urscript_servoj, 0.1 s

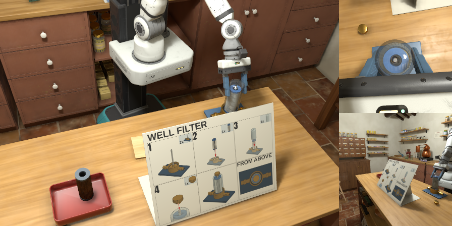R joints -13 12 117 -35 25 -124, 597 70 144, 52 -13 -84, -24 -97 0, 58. Torso joints 383. Camera 1261 -674 956, -59 40 -70, 51 86 6
servoj([-0.2327, 0.2121, 2.0424, -0.6173, 0.4440, -2.1607])
rq_move(120)
set_torso([0.383])

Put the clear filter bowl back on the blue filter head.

servoj([-0.2327, 0.2163, 2.0510, -0.6332, 0.4333, -2.1439])
rq_move(143)
